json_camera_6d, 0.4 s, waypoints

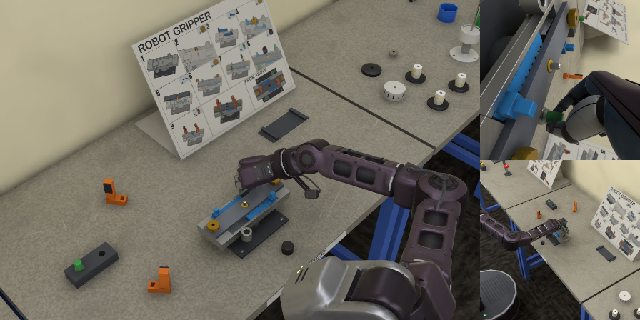R 9 45 1351, -32 8 95, -90 28 -33, 2, tips 13 30 104, 14 51 105, 5 38 53, -9 36 47, -18 35 43. Base. Camera 1046, 0 -72 -70
{"arm": {"position": [0.009, 0.045, 1.351], "rotation": [0.288, 0.958, 0.019, -0.904, 0.278, -0.326], "gripper": 0.002, "thumb": [0.013, 0.030, 0.104], "index": [0.014, 0.051, 0.105], "middle": [0.005, 0.038, 0.053], "ring": [-0.009, 0.036, 0.047], "little": [-0.018, 0.035, 0.043]}, "base": [0.000, 0.000, 0.000]}

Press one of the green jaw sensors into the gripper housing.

{"arm": {"position": [0.009, 0.052, 1.357], "rotation": [0.288, 0.958, 0.018, -0.903, 0.278, -0.327], "gripper": 0.000, "thumb": [0.018, 0.066, 0.083], "index": [0.021, 0.016, 0.082], "middle": [0.005, 0.038, 0.053], "ring": [-0.009, 0.036, 0.047], "little": [-0.019, 0.035, 0.043]}, "base": [0.000, 0.000, 0.000]}
